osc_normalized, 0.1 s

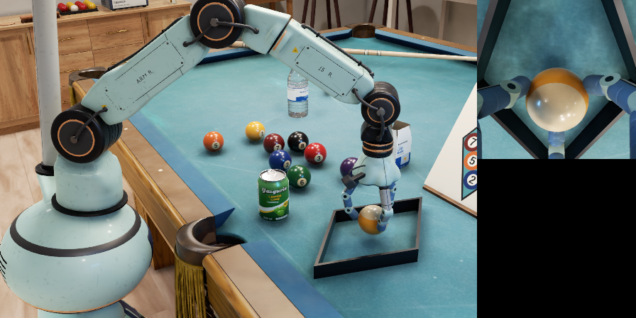R 476 -342 62, 0 -1 -100, 26 96 -1, 57, tips 0 -36 147, 33 18 146, -31 18 146. Base. Camera -173 -1098 664, 37 83 -42, 90 -43 -6

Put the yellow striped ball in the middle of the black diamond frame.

[-0.002, -0.002, -0.023, 0.003, -0.018, 0.000, 0.40, 0.000, 0.000, 0.000, 0.000, 0.000, 0.000, 0.000, 0.000, 0.000, 0.000, 0.000, 0.000]
